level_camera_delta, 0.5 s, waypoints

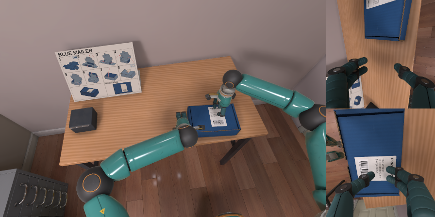R 241 763 449, -1 100 0, -5 0 100, 25, tips 0 -22 145, 12 20 146, -12 20 146. L 48 724 352, -2 82 58, 4 58 -82, 59, tips 0 39 145, 12 -37 147, -12 -38 146. Base. Camera 880, -4 85 52, 100 5 0

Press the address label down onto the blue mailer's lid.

R571424487500500500528t500486501i500515501m500514501 L500500499500500500501t500500500i500500500m500500500 B500500500
